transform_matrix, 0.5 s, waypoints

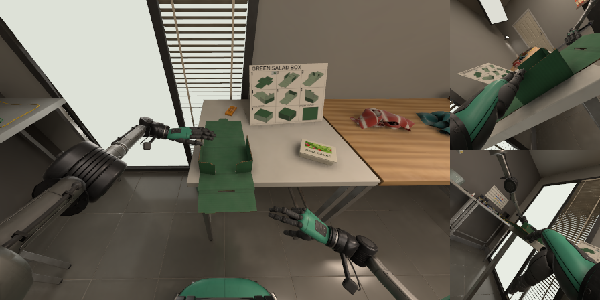R 321 -190 800, 38 70 -61, 28 54 79, 96, tips 15 -12 123, 24 104 125, 6 106 125, -10 40 66, -21 39 59. L 616 129 873, 4 -47 -88, -7 88 -47, 29, tips 56 -104 73, 27 -143 97, 4 -153 102, -18 -145 98, -40 -123 85. Base. Head 0 39. Camera 122 0 1341, 72 0 -69, 0 -100 0
right matrix: -0.883 0.281 0.376 0.321 0.469 0.543 0.697 -0.190 -0.008 0.791 -0.611 0.800; gripper: 0.096; thumb: 0.015 -0.012 0.123; index: 0.024 0.104 0.125; middle: 0.006 0.106 0.125; ring: -0.010 0.040 0.066; little: -0.021 0.039 0.059
left matrix: -0.997 -0.071 0.043 0.616 -0.083 0.879 -0.470 0.129 -0.004 -0.471 -0.882 0.873; gripper: 0.029; thumb: 0.056 -0.104 0.073; index: 0.027 -0.143 0.097; middle: 0.004 -0.153 0.102; ring: -0.018 -0.145 0.098; little: -0.040 -0.123 0.085
base: 0.000 0.000 0.000
head: -0.002 0.680

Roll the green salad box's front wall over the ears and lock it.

right index: 0.023 0.106 0.124; little: -0.021 0.040 0.060
left matrix: -0.997 -0.068 0.046 0.614 -0.081 0.883 -0.462 0.128 -0.009 -0.464 -0.886 0.866; gripper: 0.031; thumb: 0.056 -0.102 0.077; index: 0.026 -0.143 0.097; ring: -0.018 -0.144 0.097
